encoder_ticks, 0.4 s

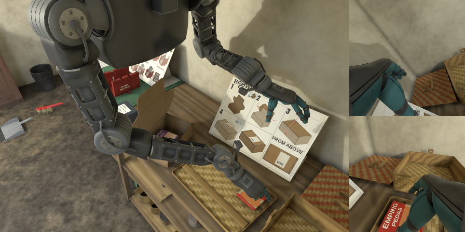R joints 6 -2 -45 70 -25 -33 81, 454 106 66, 9 49 -87, 99 -16 1, 68, tips 15 -10 124, 15 103 125, 7 43 74, -10 40 66. L joints -21 30 -17 135 -25 -65 53, 432 252 302, 36 11 -93, -90 -24 -37, 96, tips 15 12 123, 21 -106 124, 4 -106 125, -13 -107 122. Torso joints 754. Base. Camera 562 -467 832, -52 57 -64, 74 67 0
2113,2026,1535,2840,1768,1668,2970,68,15,-10,124,15,103,125,7,43,74,-10,40,66,1814,2390,1854,3580,1768,1314,2654,96,15,12,123,21,-106,124,4,-106,125,-13,-107,122,754,0,0,2048

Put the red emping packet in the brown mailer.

2161,2020,1476,2716,1693,1727,3120,68,15,-10,124,15,103,124,7,43,74,-10,40,66,1814,2390,1854,3581,1768,1314,2654,96,15,12,123,21,-106,124,4,-106,125,-13,-107,122,754,0,0,2048
